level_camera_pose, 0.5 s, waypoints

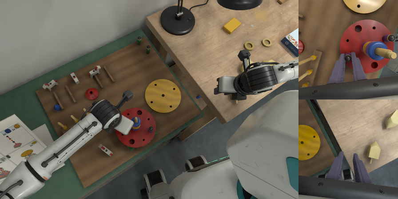R 325 718 304, 1 97 26, 100 0 -4, 29. L -59 794 194, 9 98 15, 87 0 -50, 18. Base. Camera 871, 6 94 35, 100 -7 0
R581679326501597526600500496029 L485698298509598515587500450018 B500500500

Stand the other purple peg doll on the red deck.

R579680328501597525600500497036 L485699298509598515587500450033 B500500499
